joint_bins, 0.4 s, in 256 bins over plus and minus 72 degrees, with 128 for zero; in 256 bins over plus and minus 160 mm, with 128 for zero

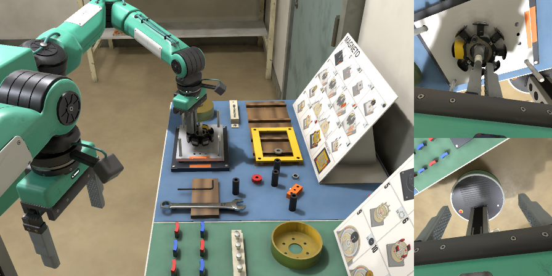R joints 109 40 -80 125 -65 99 -92, 404 -129 284, 0 0 -100, 0 -100 0, 110. L joints 70 100 -81 130 86 -79 20, 350 484 64, 0 0 -100, -18 -98 0, 6. Torso joints 577. Base. Camera 730 -471 731, -27 78 -57, 95 31 -2

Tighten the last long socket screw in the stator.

128 128 128 128 128 128 128 255 127 128 129 128 128 128 148 38 128 128 128 128
